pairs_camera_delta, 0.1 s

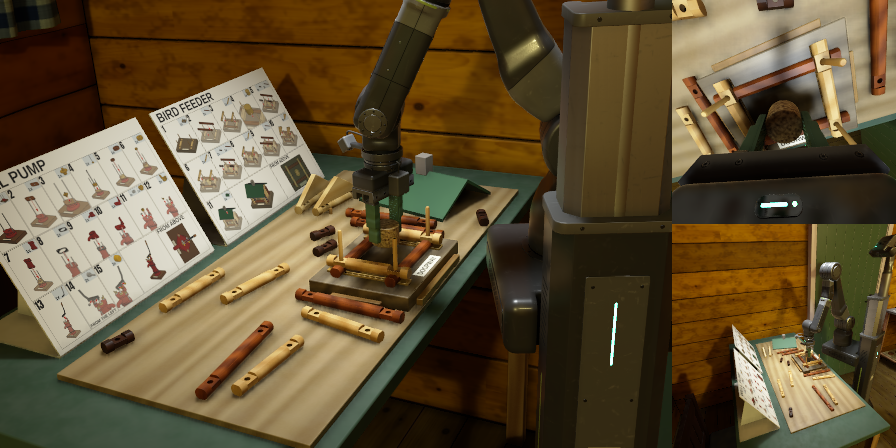R 87 11 1439, 6 92 39, 67 -33 66, 47. Base. Camera 669, -6 -92 -39

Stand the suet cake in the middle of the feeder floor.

position x=+1 y=+4 z=+2 grip=-1 | base forward=+0 left=+0 turn_left=+0.0
